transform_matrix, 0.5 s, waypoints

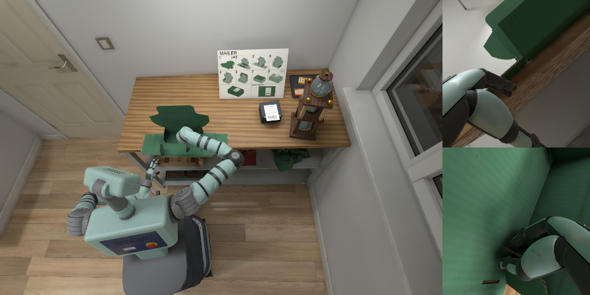R 549 -294 867, 17 -60 -79, 72 62 -31, 0, tips 18 31 104, 21 42 102, 4 41 101. L 439 -22 780, 75 -35 -56, -53 20 -82, 81, tips 13 9 104, 18 -88 105, 4 -87 106. Base. Camera -166 -419 2001, 47 -1 -88, -16 -98 -8
right matrix: -0.669 0.724 0.168 0.549 0.516 0.615 -0.596 -0.294 -0.535 -0.312 -0.785 0.867; gripper: 0.000; thumb: 0.018 0.031 0.104; index: 0.021 0.042 0.102; middle: 0.004 0.041 0.101
left matrix: -0.400 -0.530 0.748 0.439 -0.916 0.198 -0.350 -0.022 0.038 -0.825 -0.564 0.780; gripper: 0.081; thumb: 0.013 0.009 0.104; index: 0.018 -0.088 0.105; middle: 0.004 -0.087 0.106
base: 0.000 0.000 0.000

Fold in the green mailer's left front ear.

right matrix: -0.673 0.721 0.166 0.549 0.513 0.616 -0.598 -0.294 -0.533 -0.317 -0.784 0.855; thumb: 0.016 0.055 0.093; index: 0.017 0.032 0.098
left matrix: -0.400 -0.531 0.747 0.440 -0.916 0.197 -0.351 -0.022 0.039 -0.824 -0.565 0.779; middle: 0.004 -0.087 0.105
